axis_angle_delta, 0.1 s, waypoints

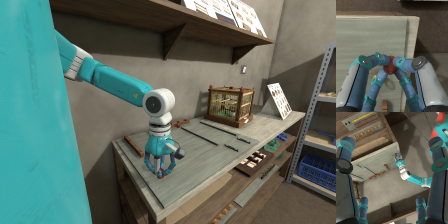R 368 -203 435, -15 62 -77, -39 68 62, 126, tips 0 -73 123, 72 0 123, 0 72 123, -72 0 123. L 303 366 69, -1 0 -100, -69 -72 1, 15, tips 0 11 122, 14 0 123, 0 -17 123, -14 0 122. Base. Head 55 16. Camera 130 76 354, 55 79 -28, 82 -57 0

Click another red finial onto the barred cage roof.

right position: 0.0 0.0 0.0; rotation: -0.72 -0.70 0.01 0.4; thumb: 0.0 0.0 0.0; middle: 0.0 0.0 0.0
left position: 2.0 1.1 3.0; rotation: 0.78 -0.63 0.00 0.5; gripper: 0.1; thumb: 0.0 -1.6 -1.0; index: -2.4 0.0 -1.6; middle: 0.0 2.6 -1.6; ring: 2.5 0.0 -1.7
base: 0.0 0.0 0.0
head: -0.2 -0.1
